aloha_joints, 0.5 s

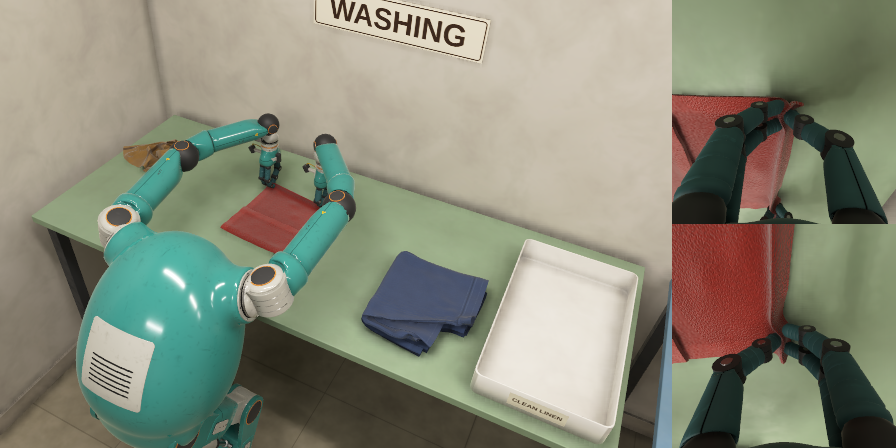R joints 126 38 -84 51 100 -90 44, 669 -91 32, 1 0 -100, 100 -7 1, 0, tips 0 -11 147, 12 6 147, -12 6 147. L joints 124 38 -80 44 -83 91 29, 688 126 28, 1 -1 -100, 100 -7 1, 0, tips 0 8 145, 12 -7 147, -12 -8 146. Torso joints 317. Base. Camera -719 -786 1297, 68 32 -66, 45 -89 3
[2.159, 0.666, -1.400, 0.771, -1.452, 1.591, 0.507, 0.00, 0.000, 0.008, 0.145, 0.012, -0.007, 0.147, -0.012, -0.008, 0.146, 2.198, 0.664, -1.461, 0.892, 1.743, -1.563, 0.771, 0.00, 0.000, -0.011, 0.147, 0.012, 0.006, 0.147, -0.012, 0.006, 0.147, 0.317, 0.000, 0.000, 0.000]

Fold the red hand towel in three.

[2.220, 0.847, -1.370, 1.129, -1.456, 1.595, 0.705, 0.00, 0.000, -0.007, 0.138, 0.012, 0.004, 0.141, -0.012, 0.002, 0.142, 2.287, 0.815, -1.460, 1.206, 1.740, -1.563, 0.953, 0.00, 0.000, 0.006, 0.139, 0.012, -0.007, 0.142, -0.012, -0.006, 0.141, 0.317, 0.000, 0.000, 0.000]
